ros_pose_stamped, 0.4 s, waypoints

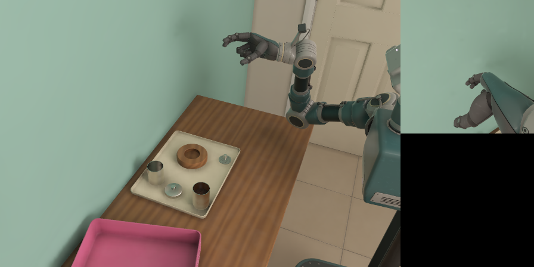R 545 -137 440, 68 73 -13, 73 -64 24, 82, tips 15 -3 124, 24 95 126, 6 94 125, -10 40 66, -22 39 59. Base. Camera 325 916 1002, 23 -73 -64, -95 -31 1
pose: {position: {x: 0.5451, y: -0.1374, z: 0.4399}, orientation: {x: -0.647, y: -0.382, z: -0.633, w: 0.187}}
gripper: {position: 0.0821}
thumb: {thumb_x: 0.0151, thumb_y: -0.0026, thumb_z: 0.1243}
index: {index_x: 0.0237, index_y: 0.0949, index_z: 0.1256}
middle: {middle_x: 0.0061, middle_y: 0.0943, middle_z: 0.1253}
ring: {ring_x: -0.0098, ring_y: 0.0399, ring_z: 0.0661}
little: {little_x: -0.0216, little_y: 0.0386, little_z: 0.0593}
base: {forward: 0.0000, left: 0.0000, turn_left: 0.000}

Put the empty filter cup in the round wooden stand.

pose: {position: {x: 0.5930, y: -0.1003, z: 0.3616}, orientation: {x: -0.701, y: -0.419, z: -0.545, w: 0.189}}
gripper: {position: 0.0711}
thumb: {thumb_x: 0.0152, thumb_y: 0.0071, thumb_z: 0.1245}
index: {index_x: 0.0232, index_y: 0.0904, index_z: 0.1256}
middle: {middle_x: 0.0061, middle_y: 0.0907, middle_z: 0.1253}
ring: {ring_x: -0.0098, ring_y: 0.0400, ring_z: 0.0660}
little: {little_x: -0.0211, little_y: 0.0391, little_z: 0.0588}
base: {forward: 0.0001, left: 0.0002, turn_left: 0.000}
